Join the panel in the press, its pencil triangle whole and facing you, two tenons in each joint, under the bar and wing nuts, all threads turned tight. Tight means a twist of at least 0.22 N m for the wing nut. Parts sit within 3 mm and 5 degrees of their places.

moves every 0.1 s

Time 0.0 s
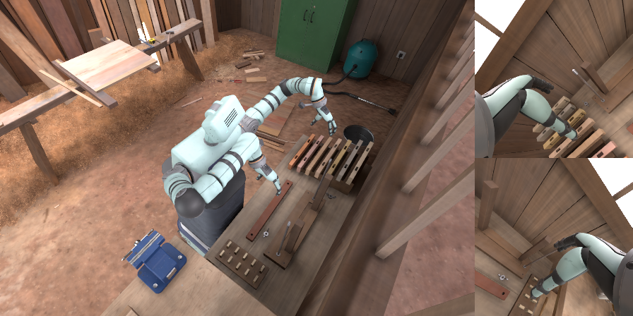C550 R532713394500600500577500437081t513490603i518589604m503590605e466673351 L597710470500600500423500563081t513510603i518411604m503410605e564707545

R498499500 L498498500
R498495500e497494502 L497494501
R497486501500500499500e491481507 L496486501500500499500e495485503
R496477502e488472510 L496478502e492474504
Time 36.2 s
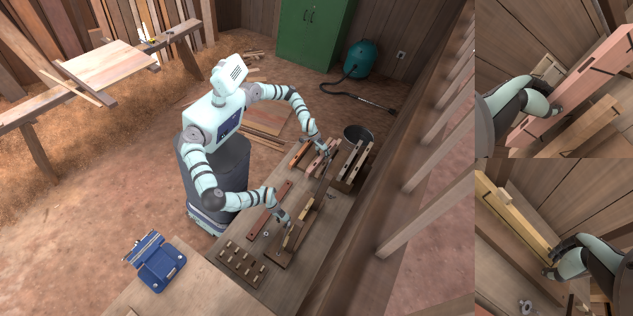C550 R554794392501600497583497444021t512523604i517556605m503557606e476712376 L618783492510599493420512558018t512466604i518437605m503436606e576742581

R461503463
R463503461e464493491
R463503460e466492494
R464503460501501500500 L499497501
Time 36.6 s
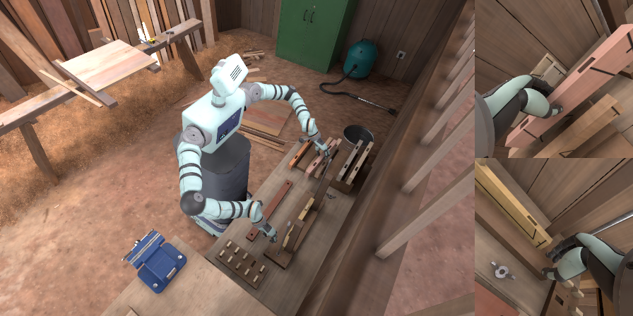C550 R537796375501600497582498444021t512523604i517556605m503557606e458709372 L618783491510599493420512558018t512466604i518437605m503436606e576742581

R466503459
R469503457
R470503455501501501500
R472503456
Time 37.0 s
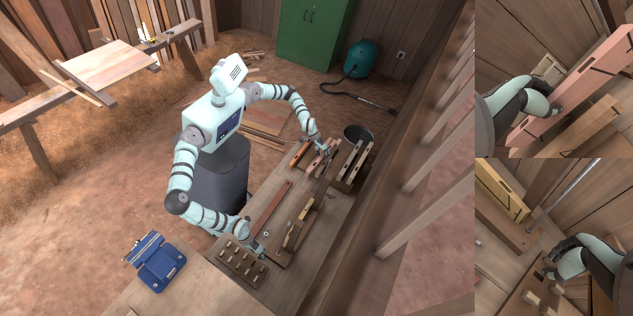C550 R523798356500600499582500442021t512523604i517556605m503557606e446707371 L618783492510599493420512558018t512466604i518437605m503436606e576741581

R475505463500501500500e495498500
R480509471
R487514481
R493518491
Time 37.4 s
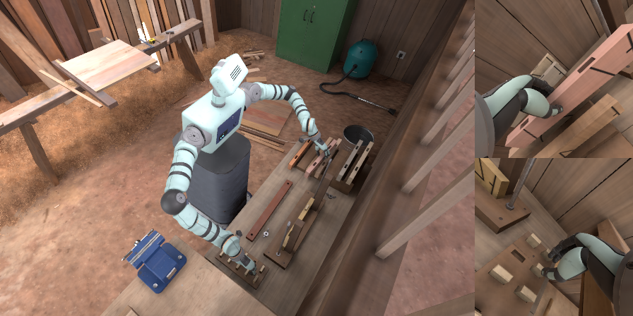C550 R514803342500600500581500442021t512523604i517556605m503557606e444708371 L618783491510599493420512558018t512466604i518437605m503436606e576742581

R497520497
R499519500
R499511501
R499503501
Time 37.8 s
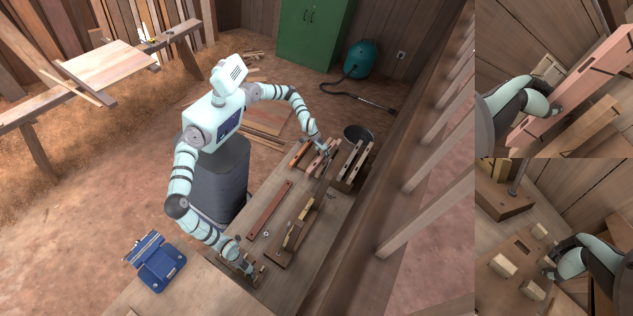C550 R514811341500600500581500442021t512523604i517556605m503557606e445714371 L618783491510599493420512558018t512466604i518437605m503436606e576742581

hold
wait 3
R500499501 L500498501
hold
hold
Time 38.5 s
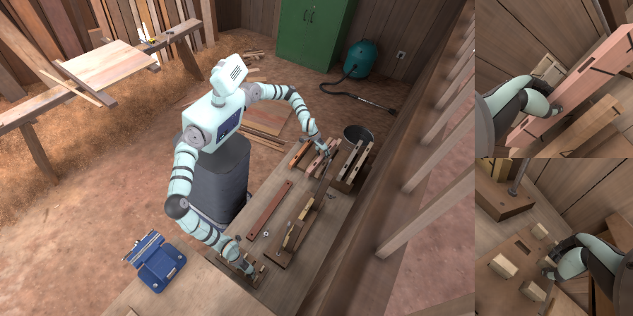C550 R514811341500600499581500442021t512523604i517556605m503557606e445715371 L618783492510599493420512558018t512466604i518437605m503436606e576741581

hold
Rt501508500i500492500m500492499
hold
hold
hold
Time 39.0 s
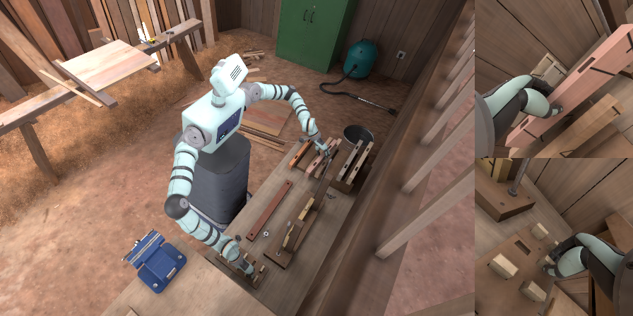C550 R514811341500600499581500442008t513529605i517550605m503549605e445715371 L618783492510599493420512558018t512466604i518437605m503436606e576741581

Rt500503500m500499500
Rt500505500i501498500
Rt500506499m501499501
Rt499507498i501497500m501498501
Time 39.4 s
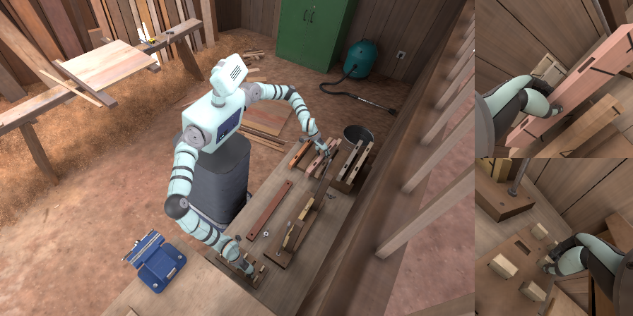C550 R514811341500600499581500442007t513530605i518550606m504550606e445715371 L618783492510599493420512558018t512466604i518437605m503436606e576741581

Rt499507497i500496499
Ri499495498m500496499
hold
hold
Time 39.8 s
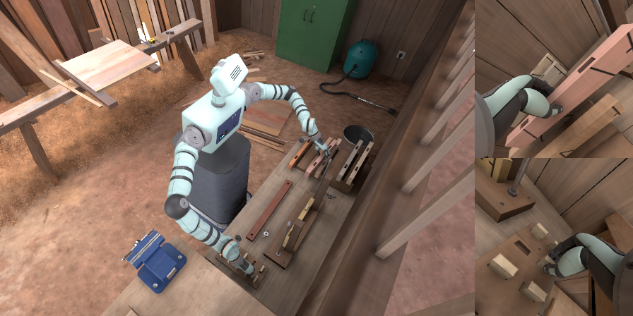C550 R514811341500600499581500442006t512530604i518549605m504549607e445715371 L618783492510599493420512558018t512466604i518437605m503436606e576741581

R499493501
R499486502
R499477501
R500469502
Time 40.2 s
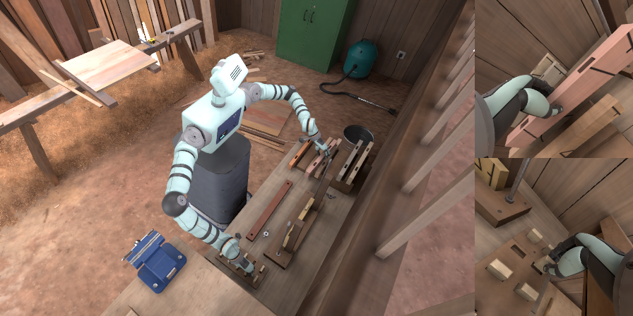C550 R514804341500600499581499442006t512530604i518549605m504549607e444710371 L618783492510599493420512558018t512466604i518437605m503436606e576741581

R504469508
R508473515
R514481524e505488501
R521489534501500500500
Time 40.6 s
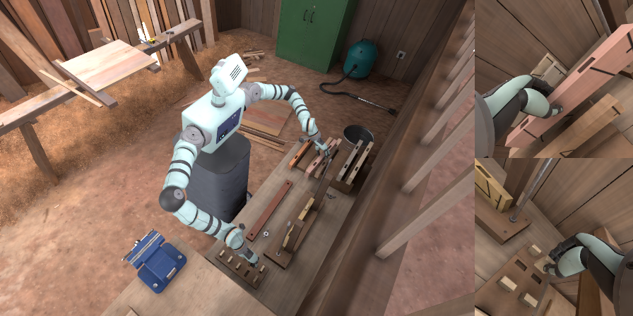C550 R519794349500600499581500442006t512530604i518549605m504549607e443703372 L618783492510599493420512558018t512466604i518437605m503436606e576741581

R525492540
R526492543
R528491544
R530491544e530502501
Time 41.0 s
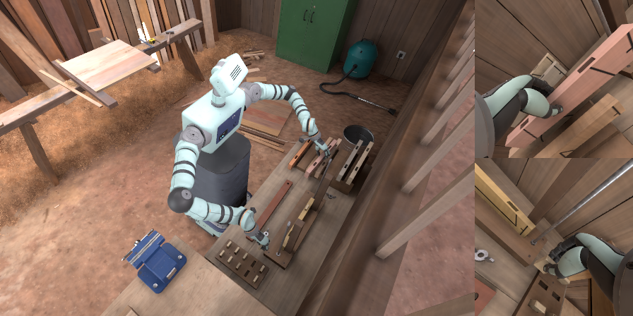C550 R531791368500600500581500442006t512530604i518549605m504549607e450704372 L618783492510599493420512558018t512466604i518437605m503436606e576741581

R531490542e535500503
R532489539e537501505
R533489537e537501507
R533491533e537502509
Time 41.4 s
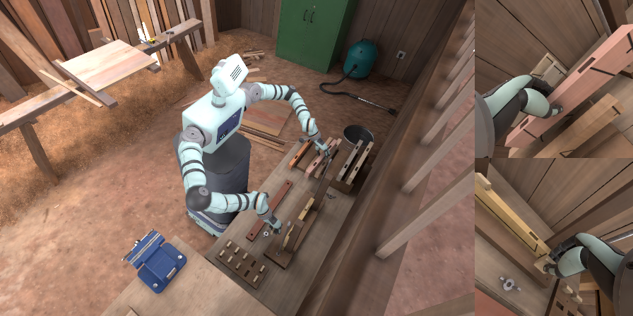C550 R546787385500600500581500442006t512530604i518549605m504549607e466704374 L618783492510599493420512558018t512466604i518437605m503436606e576742581

R533493521e534502510
R532496508e529503510
R532498496e526505510
R531500489e523506510
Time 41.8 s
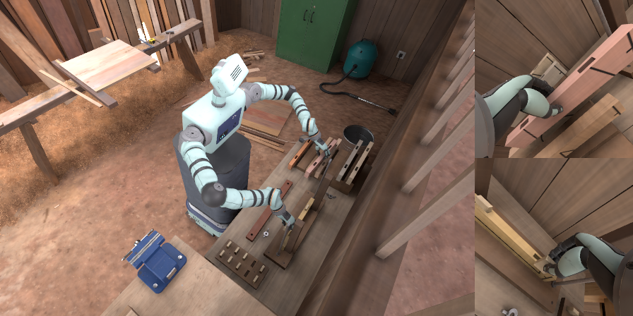C550 R561786387499600500581501442006t512530604i518549605m504549607e479705378 L618783492510599493420512558018t512466604i518437605m503436606e576741581

R522503490
R512505494500500499500
R504504497
R501500498
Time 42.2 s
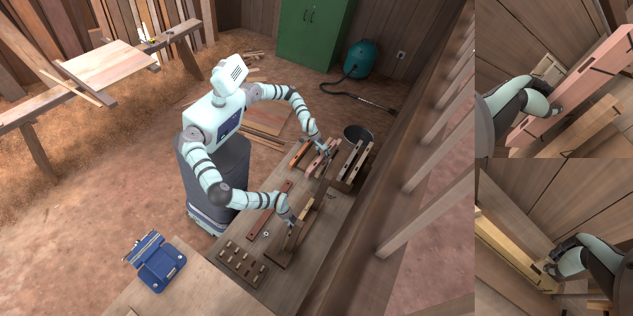C550 R567789384500600500581500442006t512530604i518549605m504549607e484708380 L618783492510599493420512558018t512466604i518437605m503436606e576741581

R499499499
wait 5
R498498500
hold
hold
